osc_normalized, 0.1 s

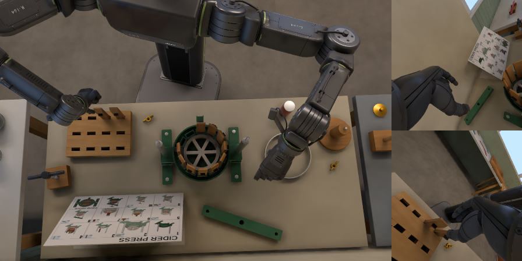R 337 -179 935, 10 21 -97, -95 -28 -16, 27, tips 12 20 105, 20 59 105, 5 59 105, -8 33 56, -18 33 50. L 432 400 1141, 10 -4 -99, -93 34 -11, 32, tips 13 -9 104, 13 -70 106, 5 -36 62, -9 -34 56, -18 -32 50. Base. Camera 564 246 2048, -20 -5 -98, -25 97 0

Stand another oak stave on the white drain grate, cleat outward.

[0.000, 0.002, -0.008, 0.000, 0.000, 0.000, 0.33, 0.000, 0.000, 0.000, 0.000, 0.000, 0.000, 0.000, 0.000, 0.000, 0.000, 0.000, 0.000, 0.000, 0.000, 0.000, 0.000, 0.000, 0.000, 0.000, 0.000, 0.000, 0.20, 0.000, 0.000, 0.000, 0.000, 0.000, 0.000, 0.000, 0.000, 0.000, 0.000, 0.000, 0.000, 0.000, 0.000, 0.000, 0.000, 0.000, 0.000]
